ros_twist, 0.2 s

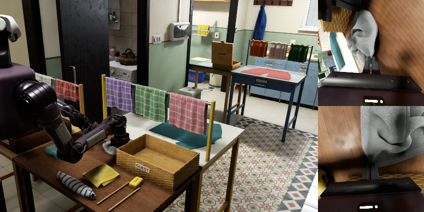R 546 -177 16, 1 -5 -100, 100 8 0, 2. L 578 1 31, 52 -48 -71, -52 48 -71, 3. Base. Camera -465 -1200 839, 75 57 -34, 61 -79 3

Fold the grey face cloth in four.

right_twist: {linear: {x: 0.001, y: -0.001, z: 0.045}, angular: {x: 0.00, y: 0.00, z: 0.00}}
right_gripper: {position: 0.003}
left_twist: {linear: {x: 0.002, y: 0.001, z: 0.046}, angular: {x: 0.00, y: 0.00, z: 0.00}}
left_gripper: {position: 0.003}
cmd_vel: {linear: {x: 0.000, y: 0.000}, angular: {z: 0.00}}
